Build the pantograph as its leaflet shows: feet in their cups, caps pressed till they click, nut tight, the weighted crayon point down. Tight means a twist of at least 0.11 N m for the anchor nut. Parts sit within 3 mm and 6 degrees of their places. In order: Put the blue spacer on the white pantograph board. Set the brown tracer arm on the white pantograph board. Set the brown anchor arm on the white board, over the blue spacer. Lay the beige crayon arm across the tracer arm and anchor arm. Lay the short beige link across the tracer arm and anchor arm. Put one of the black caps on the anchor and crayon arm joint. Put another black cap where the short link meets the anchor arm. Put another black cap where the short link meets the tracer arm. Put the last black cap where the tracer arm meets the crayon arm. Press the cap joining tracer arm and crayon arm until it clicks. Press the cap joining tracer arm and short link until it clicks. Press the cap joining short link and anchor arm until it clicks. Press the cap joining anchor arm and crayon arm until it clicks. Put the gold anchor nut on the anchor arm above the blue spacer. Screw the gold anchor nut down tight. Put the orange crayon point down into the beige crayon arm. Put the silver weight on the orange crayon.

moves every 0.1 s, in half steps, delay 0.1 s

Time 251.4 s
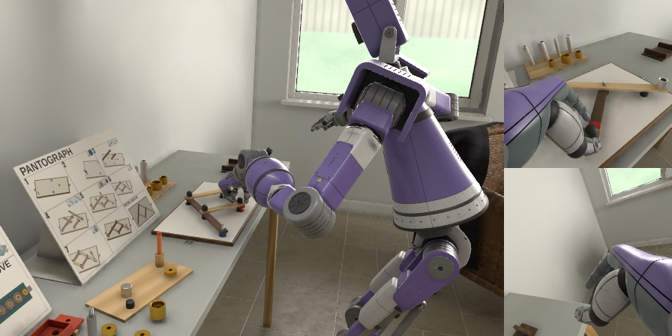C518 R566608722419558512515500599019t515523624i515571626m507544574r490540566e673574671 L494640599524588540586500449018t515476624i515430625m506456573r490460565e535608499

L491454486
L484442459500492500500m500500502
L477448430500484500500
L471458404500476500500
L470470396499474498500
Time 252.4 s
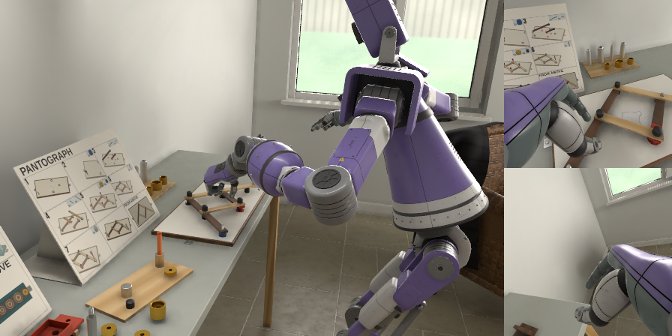C518 R566608722419558512515500599019t515523624i515571626m507544574r490540566e673574671 L481623560510588546598500479018t515476625i515431625m507457574r490460566e545580468

L467494393500474500500e551466464
L467496393500474500500e559510481
L467498387498472501500
L467498387498472501500
L468498390498472501500
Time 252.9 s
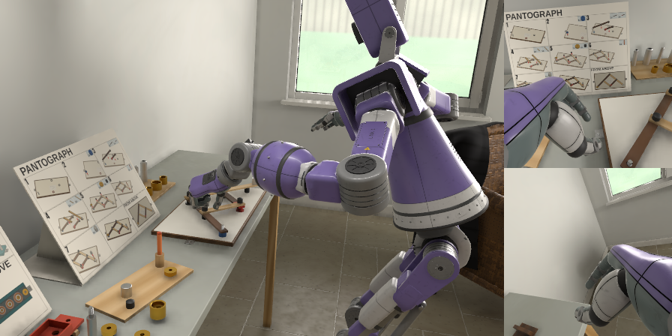C518 R566608722419558512515500599019t515523624i515571626m507544574r490540566e673574671 L472621531499588547600500503018t515476625i515431625m507457574r490460566e558579463

L468498389497472499500
L468498390499472498500
L468498390500472500500
L468502390498472501500e510500499
L466506389498472501500
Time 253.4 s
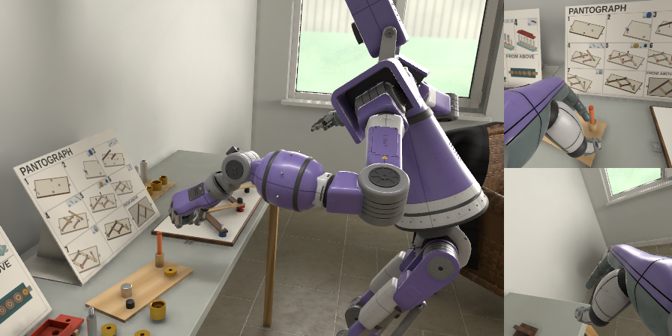C518 R566608722419558512515500599019t515523624i515571626m507544574r490540566e673574671 L463621502487588545596500528018t515476625i515431625m507457574r490460566e565582462

L466508391498472501500
L466510391500472500500
L466512391500472500500
L466524397498472501500
L467536406498472501500e472492503
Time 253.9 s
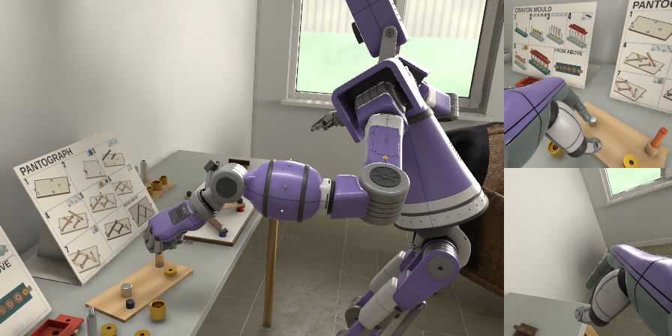C518 R566608722419558512515500599019t515523624i515571626m507544574r490540566e673574671 L454623474477588541586499550018t515476625i515431625m507457574r490460566e561582463

L469550437498478501500e470494506
L474562473498484501500
L484548497498490501500
L494524502
hold
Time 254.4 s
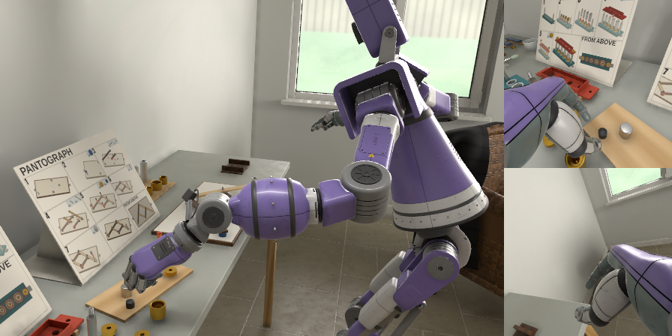C518 R566608722419558512515500599019t515523624i515571626m507544574r490540566e673574671 L448635463471588536578500563018t515476625i515431625m507457574r490460566e555582465

hold
hold
hold
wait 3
L490516501
L478532503
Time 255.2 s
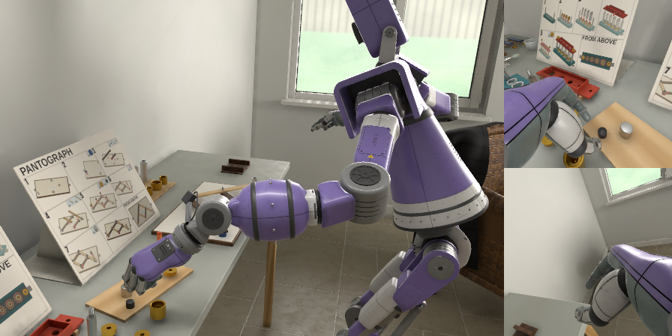C518 R566608722419558512515500599019t515523624i515571626m507544574r490540566e673574671 L448636463471588536578500563018t515476625i515431625m507457574r490460566e555583465

L472542505
L473544509
L481540513
L487530513501500502500
L494518506
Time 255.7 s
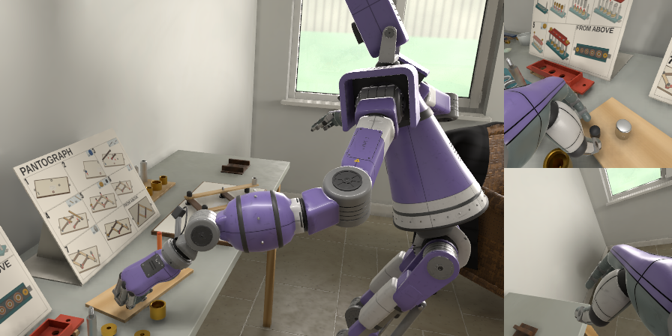C518 R566608722419558512515500599019t515523624i515571626m507544574r490540566e673574671 L442646465471588536578500563018t515476625i515431625m507457574r490460566e548588470

hold
hold
hold
Lt500494500i500505500
hold
Lt500495500i500505500
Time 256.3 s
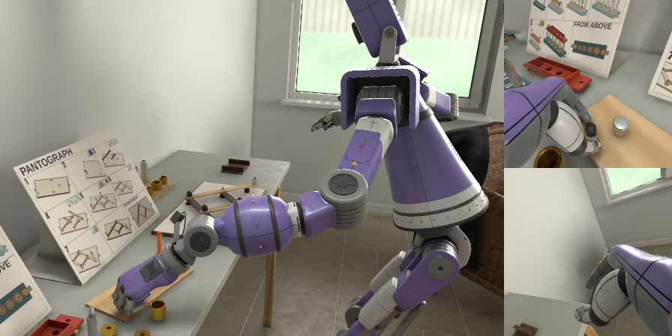C518 R566608722419558512515500599019t515523624i515571626m507544574r490540566e673574671 L441648466470588537578500563012t516472625i515434625m507457574r490460566e548589471

Lt499495500i500505500
Lt499496500i500505500
Lt500495500i501505500
Lt500498499i500503499
Lt501492497i501507497m500500499r500500499
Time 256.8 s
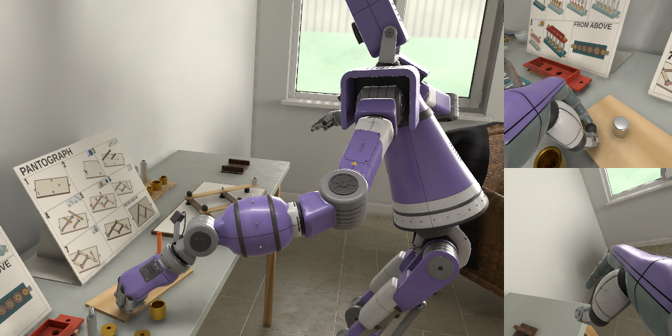C518 R566608722419558512515500599019t515523624i515571626m507544574r490540566e673574671 L441648466470588537578500563006t515468625i516438626m507457574r490460566e548589471

Lt501487496i502512496m500500497r500500497
Lt501485495i502513495
Li502513496m500500497r500500497
Lm500500497r500500497
L499486503m500500497
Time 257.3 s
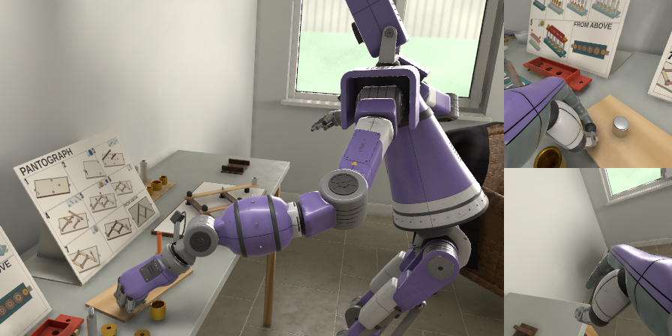C518 R566608722419558512515500599019t515523624i515571626m507544574r490540566e673574671 L441648466470588537578500563004t515466624i515439625m507456570r490460562e548589471

L500462506m500500497r500499497
L505442522500502500500
L512438551500506500500t502488496m500500497r500499497
L519442576499510498500
L521450590499510498500m500500497r500499498
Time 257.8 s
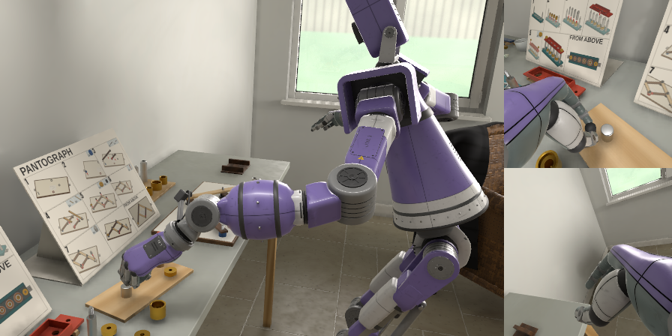C518 R566608722419558512515500599019t515523624i515571626m507544574r490540566e673574671 L443635475472588537580500560004t515467624i515439625m507456566r490459557e552583467

L523456596502510499500e514494491
L522462594502510499500e509496495
L523466589500510500500t501487496m500499498r500499499e502498499
L519470584500508500500e496500501
L520478580502508499500e492500502
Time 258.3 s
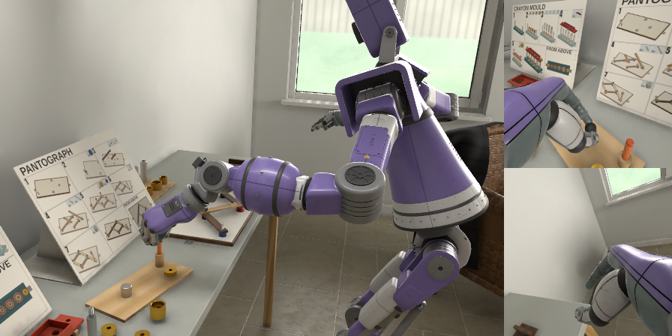C518 R566608722419558512515500599019t515523624i515571626m507544574r490540566e673574671 L449625499475589539584501554005t515467624i516439625m507455563r490457556e553583466

L518482574502508499500
L517482579500508500500
L519486582500508500500
L521488590502510499500
L523490596502510499500
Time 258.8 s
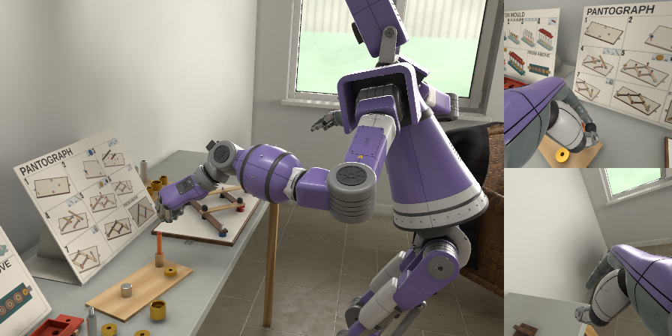C518 R566608722419558512515500599019t515523624i515571626m507544574r490540566e673574671 L455620520478588541588500547005t515467624i516439625m507455563r490457556e549584468

L525492603500510500500
L526492605500510500500
L524494606500510500500
L525494608502512499500
L524494606502512499500
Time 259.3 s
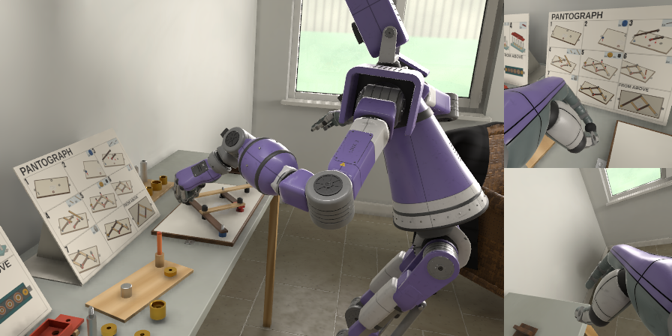C518 R566608722419558512515500599019t515523624i515571626m507544574r490540566e673574671 L461619547481588543592500539005t515467624i516439625m507455563r490457556e540593478

L526494605500510500500e459540566
L527496607500510500500e460538572
L525500608500510500500e465538579
L524504606502510499500e470536581
L526510605502510499500
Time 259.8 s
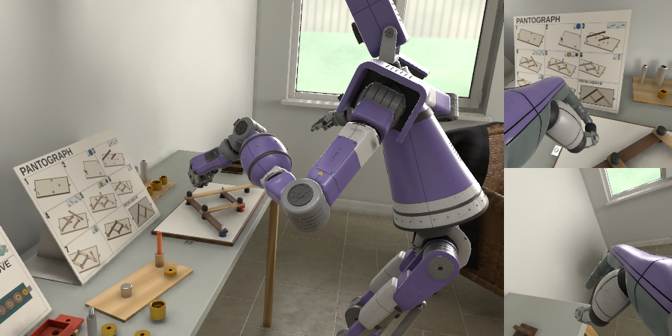C518 R566608722419558512515500599019t515523624i515571626m507544574r490540566e673574671 L468618575485588545595500531005t515467624i516439625m507455563r490457556e531603498

L526516605500510500500
L525520603500510500500
L524524604500510500500
L524528599500510500500e493516576
L524534599500510500500e496512573
